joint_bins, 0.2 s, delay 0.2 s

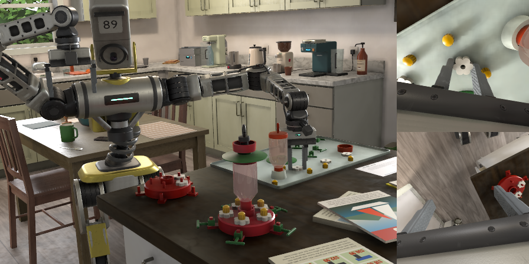R joints 154 45 -108 110 -40 102 -117, 291 -178 305, 0 0 -100, 0 100 0, 110. L joints 113 72 -123 83 -82 80 -14, 440 476 18, 1 0 -100, -39 -92 0, 34. Torso joints 406. Base. Camera 1742 -346 486, -91 34 -22, 36 93 -5

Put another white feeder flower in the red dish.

128 128 128 128 128 128 128 255 142 130 137 142 128 148 144 69 128 128 128 128
